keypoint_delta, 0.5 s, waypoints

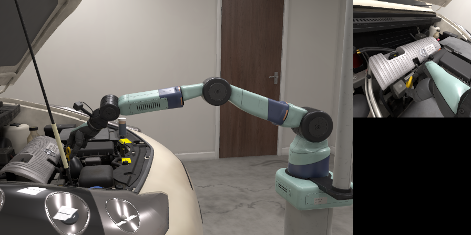R -394 336 1191, -36 88 -30, -64 0 77, 7, tips 16 31 124, 16 62 125, 7 45 63, -10 43 56, -22 41 51. Camera 1211, 0 17 99, 100 0 0

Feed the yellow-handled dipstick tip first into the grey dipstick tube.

R497564498504506514514506503t501504499i500497499m500499503r500499503l501499502
